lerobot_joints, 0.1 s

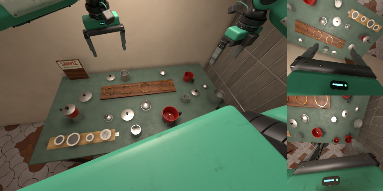R joints -35 85 62 123 103 -114 32, 367 -488 425, 0 1 -100, 1 -100 -1, 110. L joints 106 11 -86 86 -75 98 -103, 556 -47 453, 0 0 -100, 0 100 0, 110. Torso joints 786. Base. Camera 122 -29 716, 53 -20 -82, -36 -93 0
{"right_j1.pos": -34.6, "right_j2.pos": 85.5, "right_j3.pos": 61.6, "right_j4.pos": 123.4, "right_j5.pos": 102.6, "right_j6.pos": -114.1, "right_j7.pos": 32.1, "right_grip.pos": 100, "left_j1.pos": 106.2, "left_j2.pos": 11.1, "left_j3.pos": -86.2, "left_j4.pos": 86.4, "left_j5.pos": -74.5, "left_j6.pos": 97.7, "left_j7.pos": -103.1, "left_grip.pos": 100, "t1.pos": 786.2, "forward.pos": 0.0, "left.pos": 0.0, "turn_left.pos": 0.0}

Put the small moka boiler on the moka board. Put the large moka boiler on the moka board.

{"right_j1.pos": -31.4, "right_j2.pos": 86.0, "right_j3.pos": 56.9, "right_j4.pos": 122.4, "right_j5.pos": 102.5, "right_j6.pos": -112.7, "right_j7.pos": 31.3, "right_grip.pos": 100, "left_j1.pos": 106.3, "left_j2.pos": 11.1, "left_j3.pos": -86.3, "left_j4.pos": 86.3, "left_j5.pos": -74.4, "left_j6.pos": 97.7, "left_j7.pos": -103.2, "left_grip.pos": 100, "t1.pos": 785.8, "forward.pos": 0.0, "left.pos": 0.2, "turn_left.pos": 0.0}
